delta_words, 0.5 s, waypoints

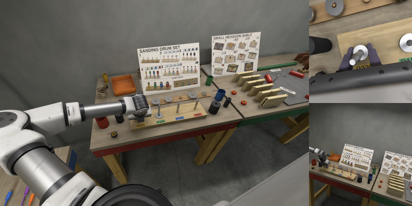R -83 584 462, -11 90 43, 97 0 24, 33. Base. Head -24 46. Camera 629, 0 72 70, 100 0 0

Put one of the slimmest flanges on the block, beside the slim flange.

R near 1 open 33 B500500500
